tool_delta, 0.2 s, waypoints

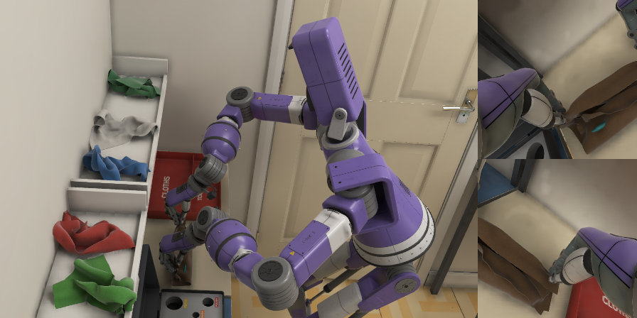R -77 1223 1314, 5 100 0, -100 5 -6, 0, tips 15 39 126, 21 52 126, 4 50 125, -13 47 122. L -74 1216 1128, 0 100 0, 100 0 -9, 0, tips 15 -38 125, 21 -52 126, 5 -50 126, -12 -47 122. Base. Camera 1305, 6 59 80, 100 -9 0

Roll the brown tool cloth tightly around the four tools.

R500493497500500500500t502523491i499487495m501494497r500501500 L500505498500500500500t501479492i499513495m500506497r500500500 B500501500
